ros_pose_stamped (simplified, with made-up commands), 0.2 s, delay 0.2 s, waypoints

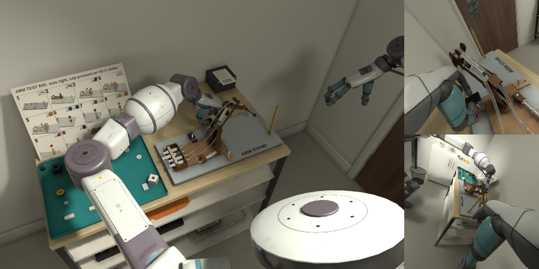R 805 -449 222, 0 1 -100, 9 100 1, 119, tips 21 -14 152, 30 130 154, 6 130 155. L 856 82 82, -4 -1 -100, -41 91 1, 8, tips 25 -37 133, 27 -75 136, 9 -56 78. Base. Camera -36 240 1015, 66 -9 -75, -10 -99 4
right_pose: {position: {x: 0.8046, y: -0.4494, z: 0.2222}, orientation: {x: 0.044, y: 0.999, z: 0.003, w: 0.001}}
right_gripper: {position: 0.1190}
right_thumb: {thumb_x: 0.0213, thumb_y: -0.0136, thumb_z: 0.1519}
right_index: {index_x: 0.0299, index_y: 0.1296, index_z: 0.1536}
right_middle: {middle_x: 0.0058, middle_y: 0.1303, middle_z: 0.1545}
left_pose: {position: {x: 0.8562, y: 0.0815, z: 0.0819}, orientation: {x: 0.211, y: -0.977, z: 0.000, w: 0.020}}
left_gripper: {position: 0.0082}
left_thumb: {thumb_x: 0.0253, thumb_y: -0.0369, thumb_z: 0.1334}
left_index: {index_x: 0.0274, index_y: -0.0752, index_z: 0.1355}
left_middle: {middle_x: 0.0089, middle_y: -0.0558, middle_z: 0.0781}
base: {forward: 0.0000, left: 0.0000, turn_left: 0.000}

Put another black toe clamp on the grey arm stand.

right_pose: {position: {x: 0.8041, y: -0.4498, z: 0.2222}, orientation: {x: 0.044, y: 0.999, z: 0.003, w: 0.001}}
right_thumb: {thumb_x: 0.0212, thumb_y: -0.0135, thumb_z: 0.1519}
right_index: {index_x: 0.0300, index_y: 0.1295, index_z: 0.1536}
right_middle: {middle_x: 0.0057, middle_y: 0.1302, middle_z: 0.1545}
left_pose: {position: {x: 0.8568, y: 0.0810, z: 0.0741}, orientation: {x: 0.211, y: -0.977, z: 0.001, w: 0.019}}
left_gripper: {position: 0.0000}
left_thumb: {thumb_x: 0.0270, thumb_y: -0.0511, thumb_z: 0.1272}
left_index: {index_x: 0.0285, index_y: -0.0626, index_z: 0.1288}
left_middle: {middle_x: 0.0089, middle_y: -0.0558, middle_z: 0.0780}
base: {forward: 0.0001, left: -0.0002, turn_left: 0.000}
